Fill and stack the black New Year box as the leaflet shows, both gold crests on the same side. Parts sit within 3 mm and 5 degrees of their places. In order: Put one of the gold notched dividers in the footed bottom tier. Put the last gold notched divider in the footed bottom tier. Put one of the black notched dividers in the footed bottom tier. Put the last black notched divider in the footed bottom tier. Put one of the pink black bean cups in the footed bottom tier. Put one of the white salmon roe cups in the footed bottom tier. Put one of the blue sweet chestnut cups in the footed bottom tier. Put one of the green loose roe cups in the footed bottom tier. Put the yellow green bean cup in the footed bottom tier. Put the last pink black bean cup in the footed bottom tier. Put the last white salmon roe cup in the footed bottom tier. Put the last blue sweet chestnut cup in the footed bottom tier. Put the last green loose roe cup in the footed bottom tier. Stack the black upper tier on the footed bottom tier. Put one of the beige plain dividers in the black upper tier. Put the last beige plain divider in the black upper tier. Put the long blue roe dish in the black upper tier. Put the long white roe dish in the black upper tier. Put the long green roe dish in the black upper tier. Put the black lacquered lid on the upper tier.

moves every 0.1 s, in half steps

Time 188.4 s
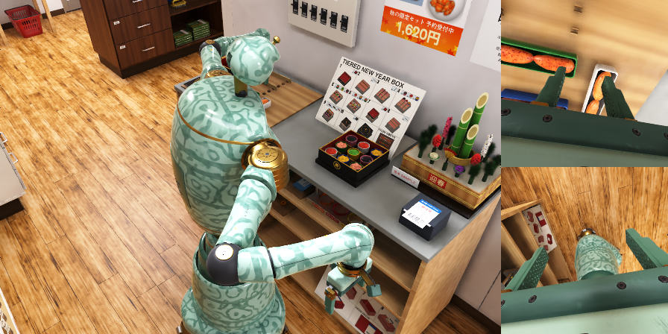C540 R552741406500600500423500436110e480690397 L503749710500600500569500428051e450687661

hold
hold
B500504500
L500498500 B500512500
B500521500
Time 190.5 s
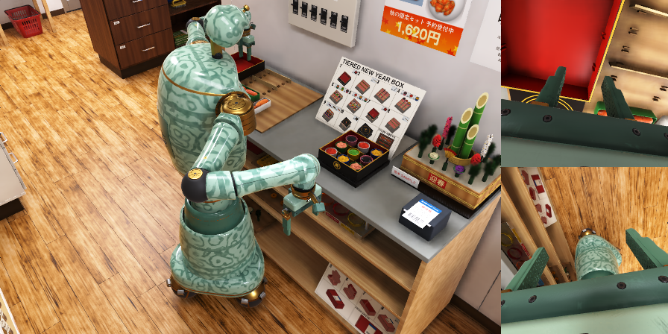C540 R529741470500600500423500436110e457690461 L482749775500600500569500427051e429687726

hold
hold
hold
L517514495500500500482
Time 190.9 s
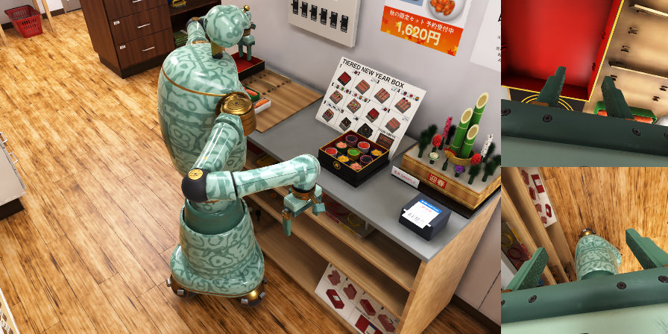C540 R529741470500600500423500436110e457690461 L482749774500600500569500427051e429687726

L533530490500500500470
L537548489
L531558492
L516560496
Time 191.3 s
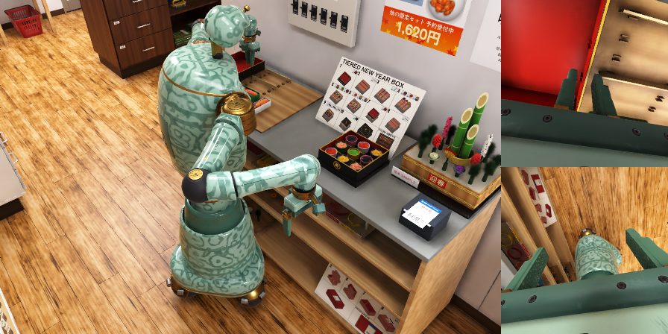C540 R529741470500600500423500436110e457690461 L489759772499600500569500427021e435690726

L504558499
L500544500
L500530500
L500514500
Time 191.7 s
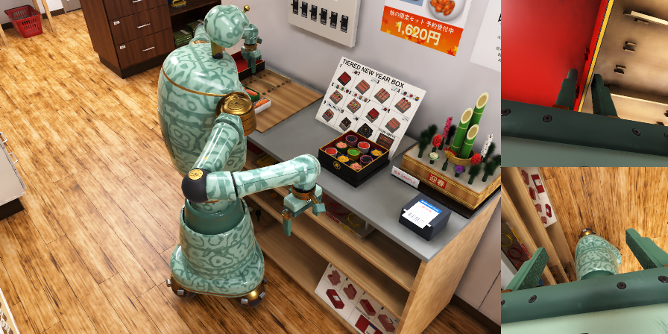C540 R529741470500600500423500436110e457690461 L490768772500600500569500427021e438693726

hold
hold
L499498499500500500478
hold
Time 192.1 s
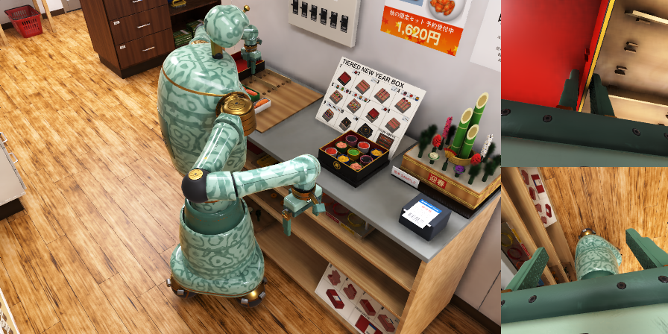C540 R529741470500600500423500436110e457690461 L490770772500600500569500427004e438693726

L500500500
hold
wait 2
L500474497
L504448490
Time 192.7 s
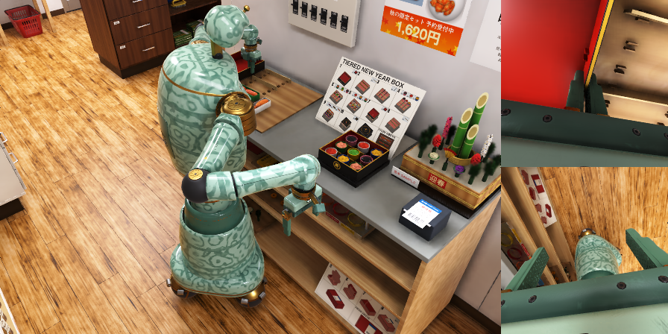C540 R529741470500600500423500436110e457690461 L490768772500600500569500427005e437693726

L516440462500498500500
L528444431500498500500
L535462413501498501500
L539480403501498501500
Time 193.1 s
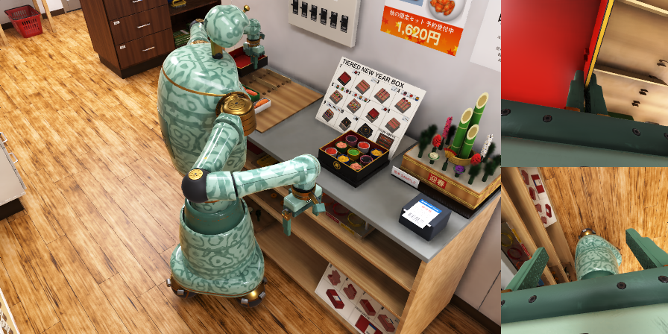C540 R529741470500600500423500436110e457690461 L495757759500600500570500429005e432689726

L541490399500498500500
L542492397500498500500
L541492399499498501500
L542490400499498501500
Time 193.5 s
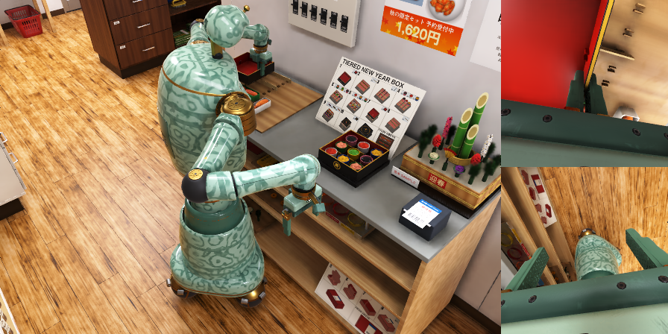C540 R529741470500600500423500436110e457690461 L504756737500600500572500431005e433689726

L543490399500498500500e537500503
L545490400501498501500
L545490403501496501500
L546492401
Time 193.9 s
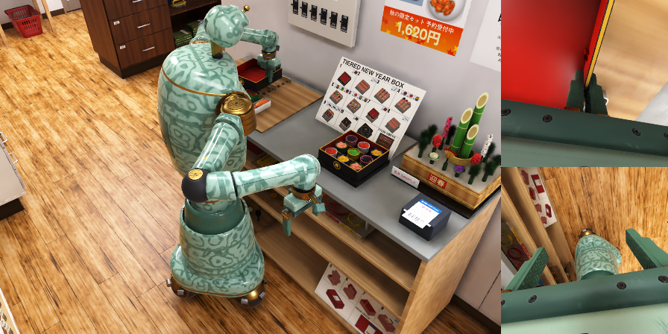C540 R529741470500600500423500436110e457690461 L514755716500600500574500433005e443690727

L549490402500498500500
L549490402501498501500
L549490404501498501500
L550490406500498500500
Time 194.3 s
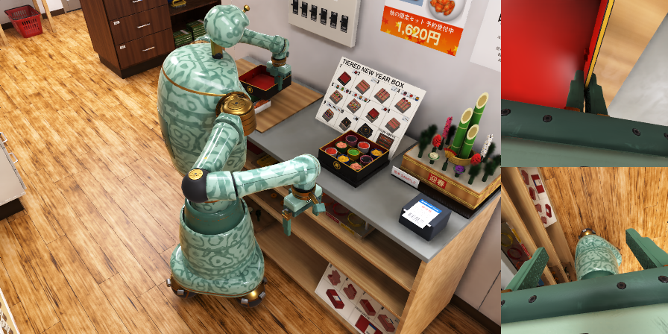C540 R529741470500600500423500436110e457690461 L525753695500600500576500435005e459692725

L553490409500496500500
L555492407
L555492410501498501500
L556490409501498501500
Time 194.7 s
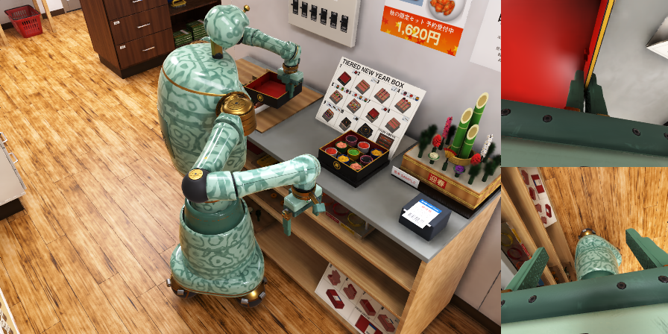C540 R529741470500600500423500436110e457690461 L537752674500600499578499437005e479692718

L556490411501496501500
L557490413
L560490413501498499500
L560490413501496499500
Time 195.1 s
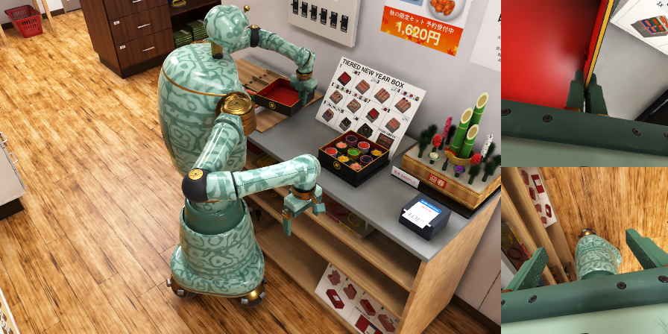C540 R529741470500600500423500436110e457690461 L550750655500600500579500439005e497691705

L560490413
L562490414501496501500
L562490414
L560490416500496500500
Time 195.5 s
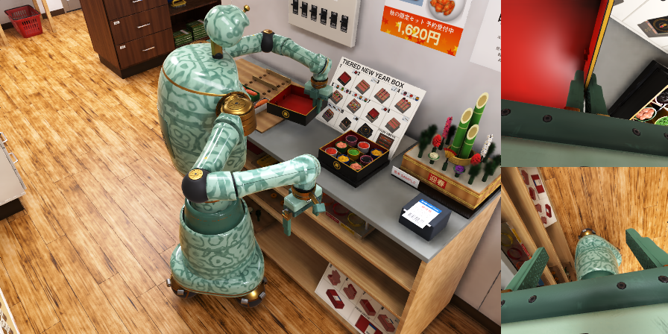C540 R529741470500600500423500436110e457690461 L563749636499600500581500442005e511689686

L550490431
L536492451
L519494476501500499500
hold
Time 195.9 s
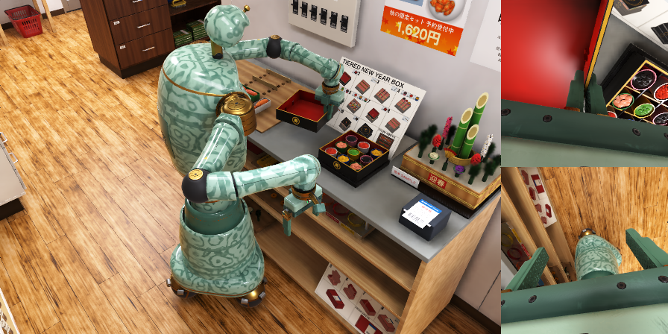C540 R529741470500600500423500436110e457690461 L571748624500600499582500443005e517689673

hold
hold
hold
L499498499501500504500
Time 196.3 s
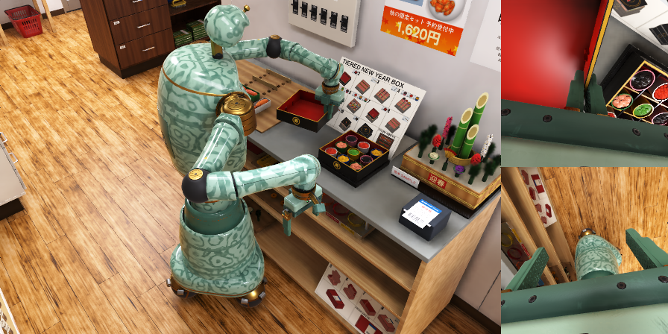C540 R529741470500600500423500436110e457690461 L572748625501600500582499443005e517689673

B501497495
B504489482
B508478465
B512468450
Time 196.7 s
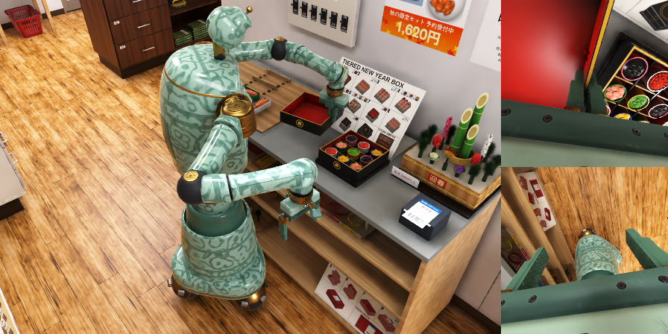C540 R527741465500600500420500439110e454690456 L575748618500600499580499440005e525689664

B513463442
B513462440
B512466447
B509474459
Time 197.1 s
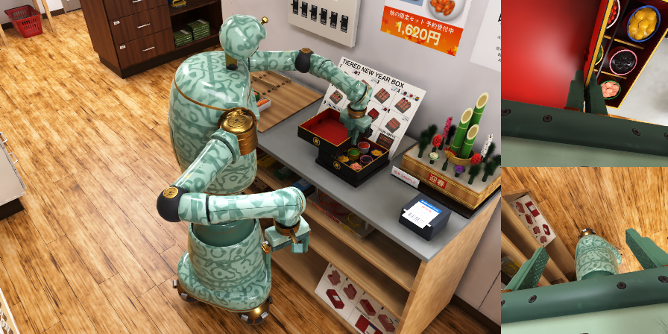C540 R516741438500600500411500454110e442690444 L589748581500600500568500427005e547689636

B505485476
hold
hold
hold
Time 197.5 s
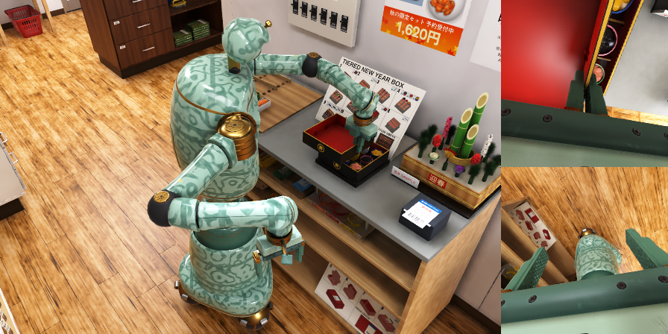C540 R510741430500600500409500459110e438690441 L592748568500600500564500423005e552689629

hold
hold
L497496503
hold
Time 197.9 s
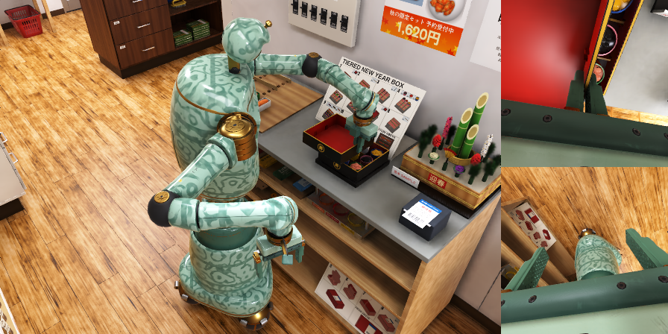C540 R510741430500600500409500459110e438690441 L592748568500600500564500423005e552689629

hold
hold
L523498495
L547500491
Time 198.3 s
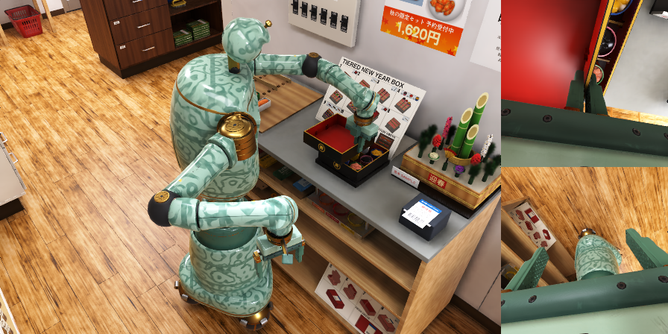C540 R510741430500600500409500459110e438690441 L594748568500600500564500423005e552689627

L565502487
L571504484503498500500
L552508488
L526512495
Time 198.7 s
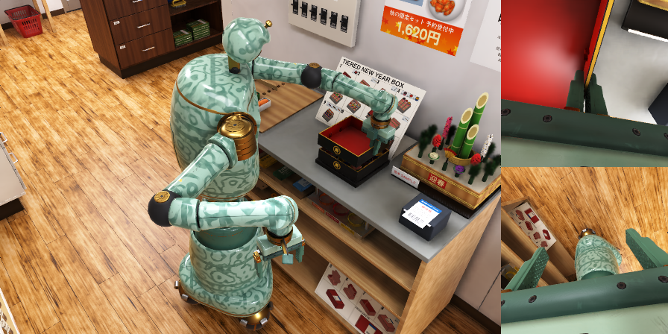C540 R510741430500600500409500459110e438690441 L606749565498600500564501423005e550691608

L508512500
L501514501
L497514500
L497512500
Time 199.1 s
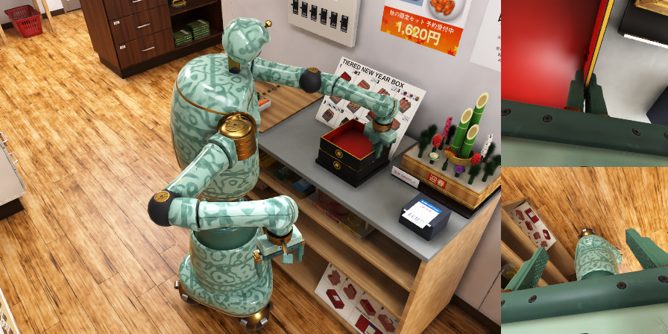C540 R510741430500600500409500459110e438690441 L609754565499600500565501424005e549693605

L496506501
hold
hold
L499502501500500500513
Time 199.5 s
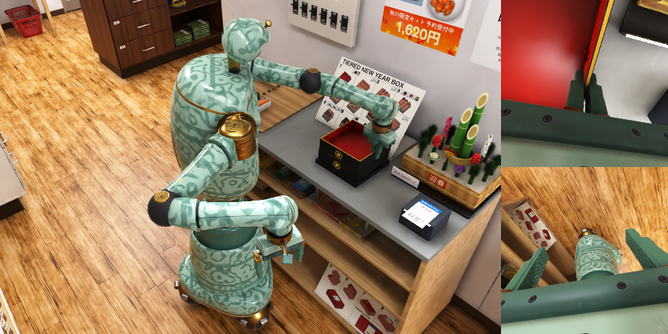C540 R510741430500600500409500459110e438690441 L608754565500600501565501424005e549693605

hold
hold
hold
hold
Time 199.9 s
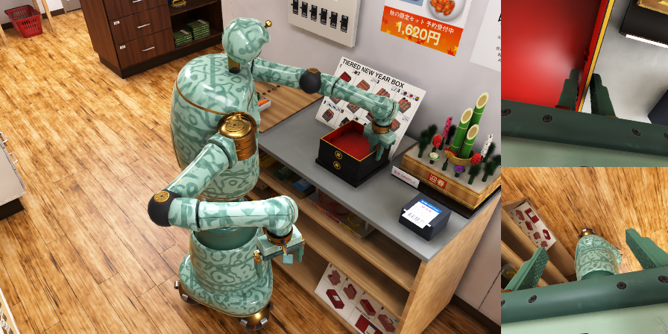C540 R510741430500600500409500459110e438690441 L608755565500600500565501424018e549693605

hold
L500472500
L499442501
L496416507500502500500
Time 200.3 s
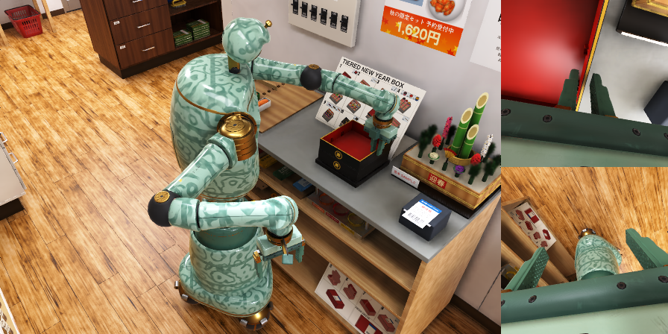C540 R510741430500600500409500459110e438690441 L608747565500600501565501424018e549690607

L491410517500504500503
L477426542500510500500
L461458569501516501500
L451484590500518503500e500488632
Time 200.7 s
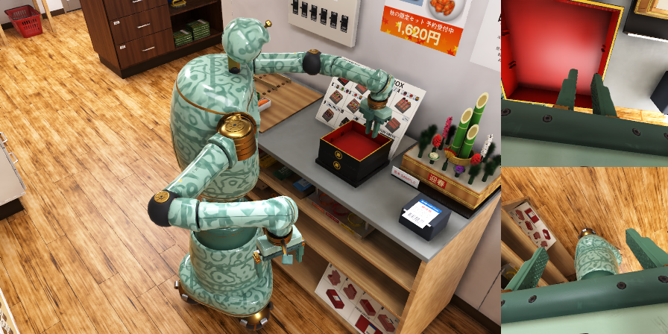C540 R510741430500600500409500459110e438690441 L604734573501600501559500419021e552683624

L447500594500520503500
L444506597500522503500
L445508598500522503504
L444508600500522503500
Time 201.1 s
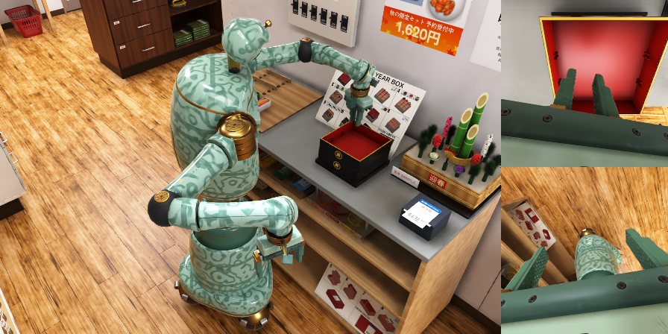C540 R510741430500600500409500459110e438690441 L591734596501600500544500410025e548684651

L445508598500522503500
L445508598500522503500
L445508596500522503504e444516589
L445508596501522501500e438518583
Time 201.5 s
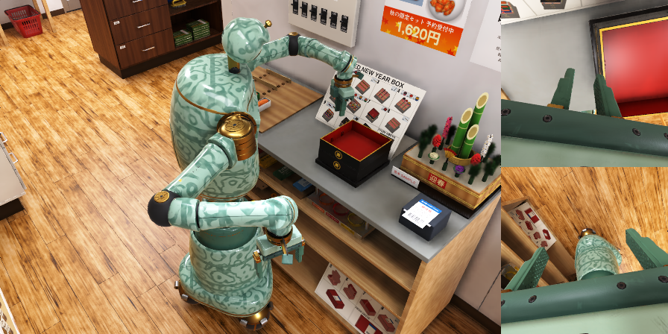C540 R510741430500600500409500459110e438690441 L580736617501600500529500404029e537686672

L447508597501522501500
L447506597500522503500
L444508597500522503503
L445508596501522501500
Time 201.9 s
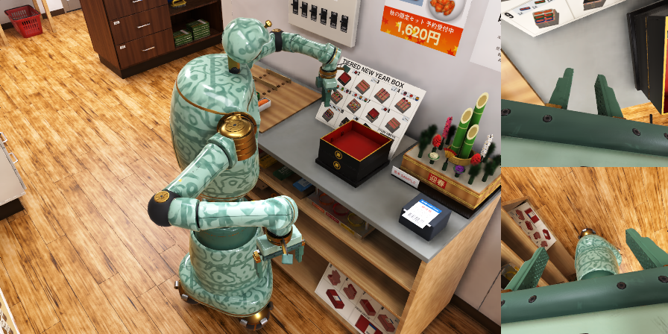C540 R510741430500600500409500459110e438690441 L568737638501600500512500401032e520689688

L447508597501522501500
L447506597500522503500
L447508597500522503504
L447508597501522501500
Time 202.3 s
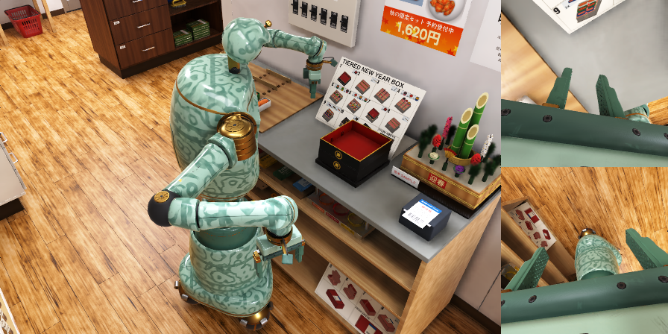C540 R510741430500600500409500459110e438690441 L557739659500600500496500400036e500689699

L447508594500520500500
L447506597500522500500
L447506597500522500503
L447506594501520501500
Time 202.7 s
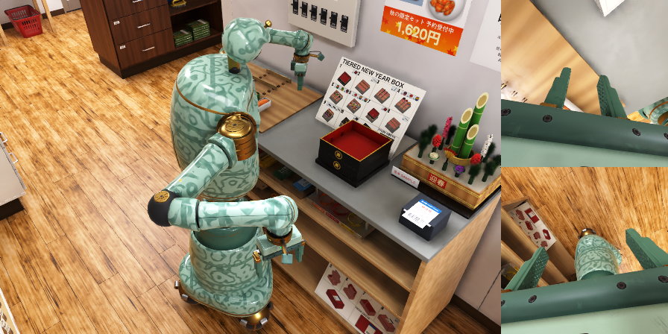C540 R510741430500600500409500459110e438690441 L547740677501600500482500402039e479686704

L448506593501520501500
L448506596500522500500
L448506596500522500503
L450506594500522500500
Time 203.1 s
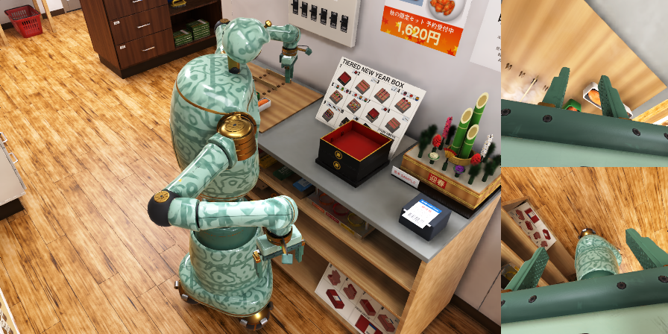C540 R510741430500600500409500459110e438690441 L534742701500600500464500407042e463681703

L450506594501522499500
L448506593503522500500
L448506593501522501504e468500493
L450506594500522500500e475506494
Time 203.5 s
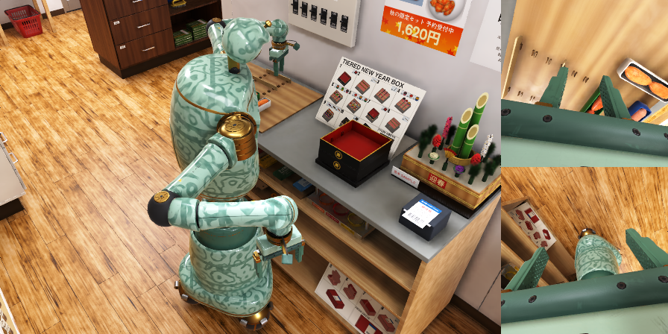C540 R510741430500600500409500459110e438690441 L523743721500600499449500414046e455680701

L450506594501520499500e482506496
L448506596501520499500
L450506594501522501503
L451506596503522500500
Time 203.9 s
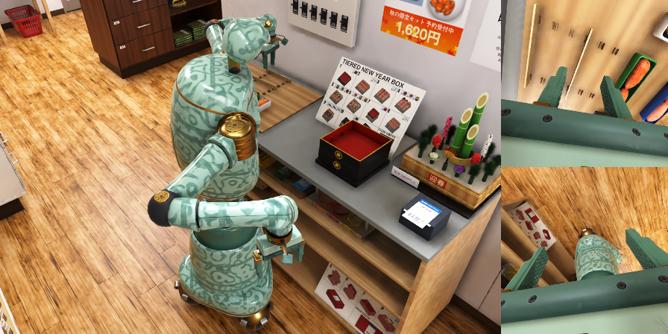C540 R510741430500600500409500459110e438690441 L512745742500600499436499423049e452681701

L452506594503522500500
L460504576501518499500
L470504558503514500500
L486502531
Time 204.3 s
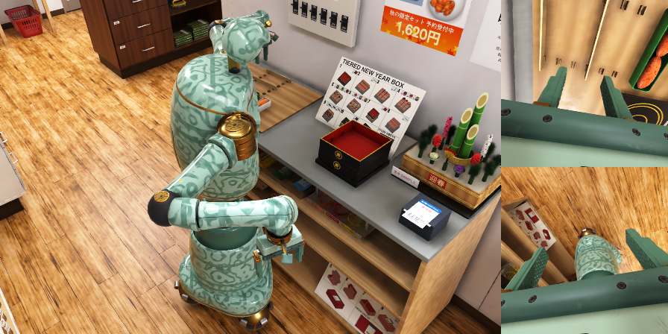C540 R510741430500600500409500459110e438690441 L503746757500600500427500431049e456682702

L498500510501502501500
hold
hold
hold
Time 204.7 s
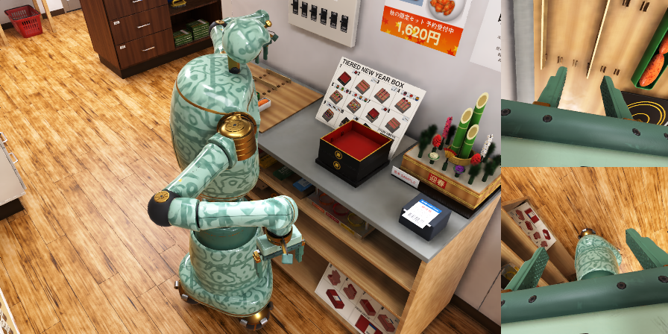C540 R510741430500600500409500459110e438690441 L503746757500600500427500432049e457682702

hold
hold
L501500499
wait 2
L497522494500500500491
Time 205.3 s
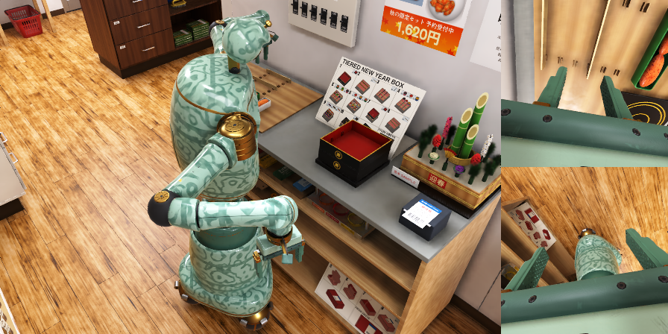C540 R510741430500600500409500459110e438690441 L504746757500600500427500432049e457682702

L493548487500500500475
L490570482
L490582479499500499497e493514499
L493580484e503516500
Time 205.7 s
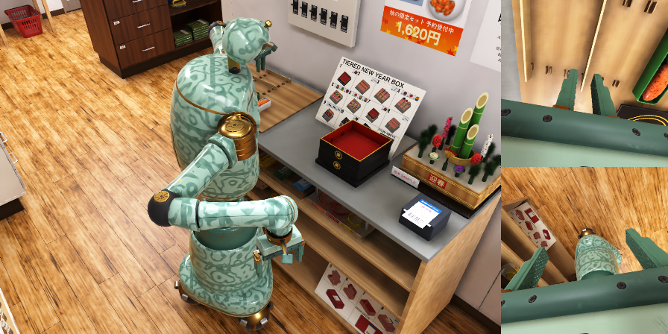C540 R510741430500600500409500459110e438690441 L502760754500600500427500432021e456684702

L497570491
L497550497
L500530500
L500514500
